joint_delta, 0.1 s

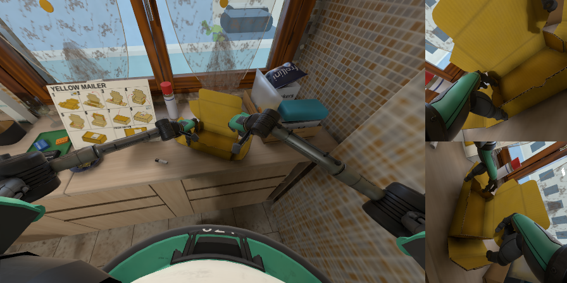R joints 37 38 -54 112 24 -66 8, 489 -84 134, 30 -24 -92, 71 71 5, 32, tips 15 14 124, 15 79 125, 6 44 74, -10 41 64, -21 39 59. L joints 47 46 -72 95 25 -41 49, 538 133 52, 17 -5 -98, -93 31 -18, 85, tips 15 -6 127, 21 -91 128, 4 -121 119, -12 -102 121, -28 -101 104. Torso joints 424. Base. Head 3 50. Camera 76 4 579, 64 4 -77, 6 -100 0

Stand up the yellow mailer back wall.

R464529540539494484578501t500500500i500500501m500500500r500500500l500500501 L509490489478533492480486t501493500i500500500m500517506r500500500l500500500 B500500500
